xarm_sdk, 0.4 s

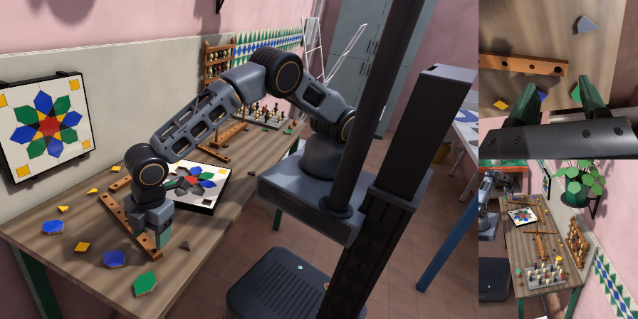R 219 545 74, 1 0 -100, -97 -24 -1, 57. Base. Camera -200 799 561, 52 -69 -50, -76 -64 10
arm.set_servo_cartesian([219.4, 544.6, 74.0, -179.6, -0.1, -75.9])
arm.set_gripper_position(512)
base.move(0.0, 0.0, 0.0)

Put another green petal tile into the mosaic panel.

arm.set_servo_cartesian([167.9, 598.3, 69.6, -179.6, 0.2, -67.2])
